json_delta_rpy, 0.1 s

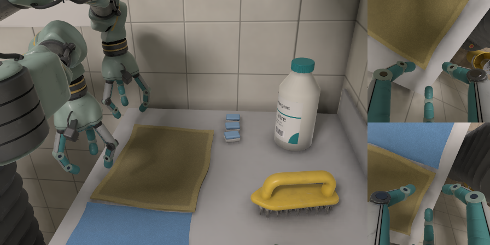R 348 149 79, 7 -1 -100, -97 22 -7, 58, tips 0 -37 147, 32 18 146, -32 18 146. L 358 380 76, 6 0 -100, -51 -86 -3, 58, tips 0 37 147, 32 -18 147, -32 -18 147. Camera 642 -393 507, -15 84 -52, 99 15 -5

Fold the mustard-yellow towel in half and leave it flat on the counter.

{"right": {"position": {"x": -0.1, "y": 0.1, "z": -4.7}, "rotation": {"roll": -0.2, "pitch": 0.3, "yaw": 1.9}}, "left": {"position": {"x": -0.4, "y": 0.0, "z": -4.5}, "rotation": {"roll": 0.0, "pitch": -0.1, "yaw": -1.1}}}
